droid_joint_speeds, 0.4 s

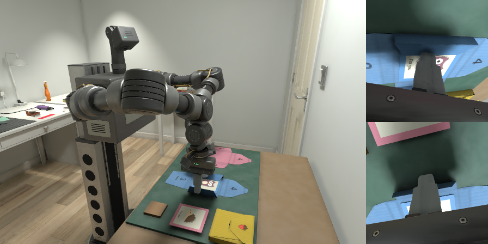R joints 107 27 -118 111 -71 7 80, 490 -228 47, 0 -8 -100, -100 -1 0, 0. L joints 98 -4 -108 100 -56 -16 100, 485 -103 33, 28 -31 -91, 96 1 29, 0. Torso joints 644. Base. Camera 673 -869 521, -33 89 -32, 94 34 -1

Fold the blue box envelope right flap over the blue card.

[-0.07, 0.04, 0.07, 0.00, 0.12, -0.02, -0.02, 1.00, 0.00, 0.00, 0.00, 0.00, 0.00, 0.00, 0.00, 1.00, 0.000, 0.000, 0.000, 0.000]
